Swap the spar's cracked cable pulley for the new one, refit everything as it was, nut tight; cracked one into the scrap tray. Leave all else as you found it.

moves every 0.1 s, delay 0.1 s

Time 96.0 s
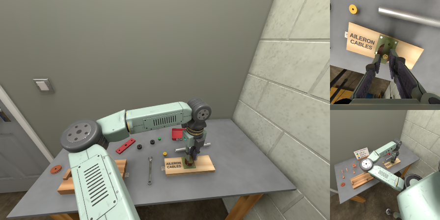C531 R525614339500600500597500523020e440564311

R498500500501555500500
R498500500500554500500e500498499
R498500501500555500500
R498500502500555500500e499500499
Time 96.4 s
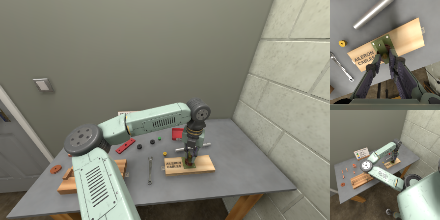C531 R524614339500600500585500447020e440566311

R498501501500554500500e499496498
R499500502500555500500
R499499502500555500500
R500500502500555500500e500499500
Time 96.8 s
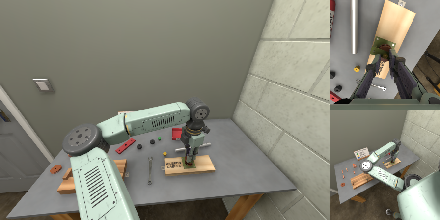C531 R524614340500600500523500403020e439568311

R500500502500555500500e500495499
R500500502500554500500
R501501502500555500500e502499501
R502501502500555500500e502494500
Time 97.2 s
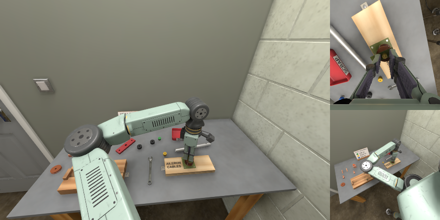C531 R524614340500600500447500415020e440567311

R502499501500553500500
R502500501500554500500e502502502
R502500501500554500500e500497500
R502500500500555500500
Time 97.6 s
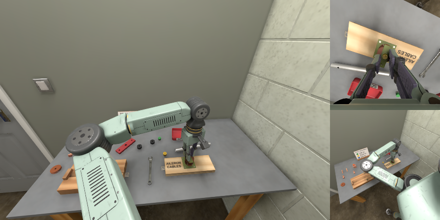C531 R525614341500600500403500477020e440566312

R502500500500554500500e502506503
R502501500500552500500e501497500
R502500500500541500500
R501499499500526500500
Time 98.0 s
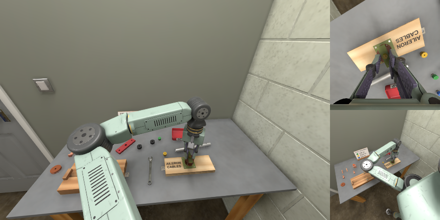C531 R526614341500600500411500545020e441566312

R501500500500513500500
R500500500
hold
R500500500500500500480
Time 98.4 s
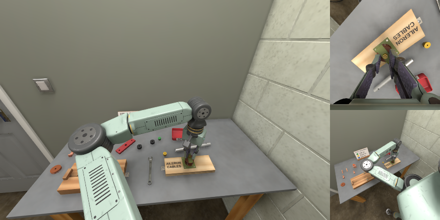C531 R526614341500600500417500555020e441567313

R500500500
hold
hold
hold
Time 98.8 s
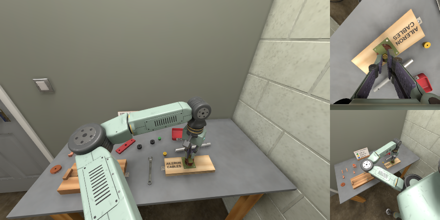C531 R526614341500600500417500556010e441567312

hold
hold
hold
hold
